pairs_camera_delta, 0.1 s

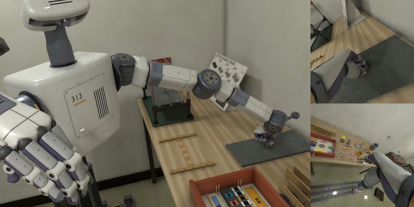R -146 100 342, 17 89 42, 95 -3 -32, 96, tips 15 -12 123, 21 106 124, 4 106 125, -13 107 122, -28 104 102. L 542 189 1211, 31 84 44, 21 39 -90, 1, tips 15 -39 125, 23 -55 126, 6 -55 126, -10 -40 66, -21 -39 59. Base. Camera 1572, -11 -90 -42

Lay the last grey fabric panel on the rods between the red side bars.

R: position x=+0 y=+0 z=+0 | L: position x=+0 y=+0 z=+0 grip=-1 thumb thumb_x=+9 thumb_y=-50 thumb_z=-38 index index_x=-6 index_y=+27 index_z=-16 middle middle_x=-3 middle_y=+27 middle_z=-19 ring ring_x=+0 ring_y=+0 ring_z=-2 little little_x=+1 little_y=+0 little_z=-3 | base forward=+0 left=+0 turn_left=+0.0
